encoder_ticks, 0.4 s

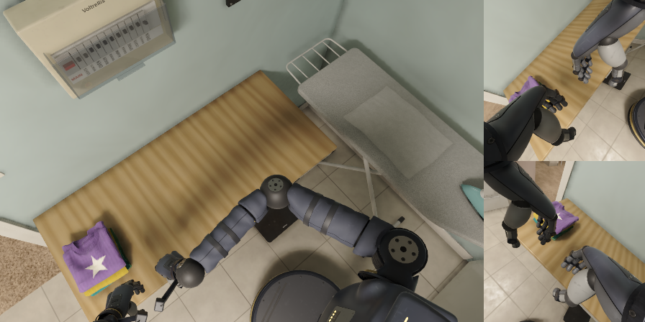R joints 78 6 -88 83 53 -77 89, 551 101 189, -17 21 -96, 98 -9 -19, 45, tips 15 17 124, 21 77 125, 4 77 125, -13 77 122, -28 80 109. L joints 73 42 -76 75 93 -67 -13, 600 202 189, -27 1 -96, -68 70 20, 46, tips 15 -17 124, 21 -77 125, 4 -77 126, -13 -78 121, -28 -80 109. Torso joints 791. Base. Camera 342 36 1266, 19 -33 -92, -87 -50 0
2930,2122,1049,2994,2649,1175,3066,45,15,17,124,21,77,125,4,77,125,-13,77,122,-28,80,109,2880,2521,1185,2896,3108,1285,1898,46,15,-17,124,21,-77,125,4,-77,126,-13,-78,121,-28,-80,109,791,0,0,2048

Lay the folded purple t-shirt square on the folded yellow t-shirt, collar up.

2931,2122,1049,2997,2649,1173,3067,45,15,17,124,21,77,125,4,77,125,-13,77,122,-28,79,109,2881,2522,1185,2899,3108,1284,1900,46,15,-16,125,21,-77,126,4,-78,125,-13,-78,121,-27,-79,109,792,1,0,2048
